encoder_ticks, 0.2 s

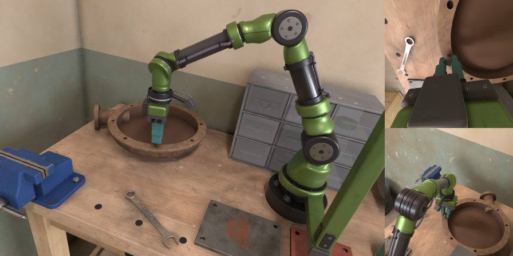R joints -2 27 8 95 -23 69 -24, 439 59 124, 0 0 -100, 27 -96 0, 18. Camera 176 658 542, 22 -84 -50, -94 -33 13
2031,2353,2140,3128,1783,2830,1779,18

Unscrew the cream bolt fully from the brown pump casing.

2103,2360,2236,3129,1731,2834,1477,0
